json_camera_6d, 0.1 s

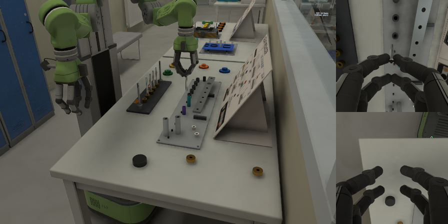R -270 -16 813, 2 87 49, 27 -48 84, 26, tips 18 -21 147, 18 21 147, -18 21 147, -18 -21 147. L 71 -161 1104, 3 87 49, 95 12 -28, 3, tips 18 8 147, 18 -11 147, -18 -6 146, -18 5 146. Base. Camera 544, -3 -87 -49
{"right": {"position": [-0.270, -0.016, 0.813], "rotation": [-0.962, -0.112, 0.247, 0.270, -0.477, 0.836], "gripper": 0.026, "thumb": [0.018, -0.021, 0.147], "index": [0.018, 0.021, 0.147], "middle": [-0.018, 0.021, 0.147], "ring": [-0.018, -0.021, 0.147]}, "left": {"position": [0.071, -0.161, 1.104], "rotation": [0.301, -0.472, 0.829, 0.953, 0.124, -0.275], "gripper": 0.003, "thumb": [0.018, 0.008, 0.147], "index": [0.018, -0.011, 0.147], "middle": [-0.018, -0.006, 0.146], "ring": [-0.018, 0.005, 0.146]}, "base": [0.000, 0.000, 0.000]}

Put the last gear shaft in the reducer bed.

{"right": {"position": [-0.270, -0.015, 0.813], "rotation": [-0.962, -0.111, 0.248, 0.270, -0.476, 0.837], "gripper": 0.026, "thumb": [0.018, -0.021, 0.147], "index": [0.018, 0.021, 0.147], "middle": [-0.018, 0.021, 0.147], "ring": [-0.018, -0.021, 0.147]}, "left": {"position": [0.048, -0.159, 1.102], "rotation": [0.301, -0.474, 0.828, 0.953, 0.127, -0.274], "gripper": 0.000, "thumb": [0.018, -0.002, 0.143], "index": [0.018, 0.006, 0.140], "middle": [-0.018, 0.005, 0.140], "ring": [-0.018, -0.006, 0.140]}, "base": [0.000, 0.000, 0.000]}
